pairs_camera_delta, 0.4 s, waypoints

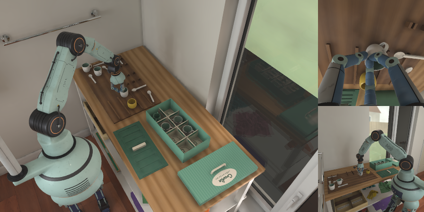R -247 -103 1747, 11 65 75, 97 -23 6, 1, tips 0 -16 145, 5 -1 146, -5 -1 146. Base. Camera 1274, 0 -68 -73

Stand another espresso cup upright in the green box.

position x=-1 y=-27 z=-29 grip=+13 thumb thumb_x=+0 thumb_y=+16 thumb_z=-8 index index_x=-25 index_y=-11 index_z=-19 middle middle_x=+24 middle_y=-10 middle_z=-18
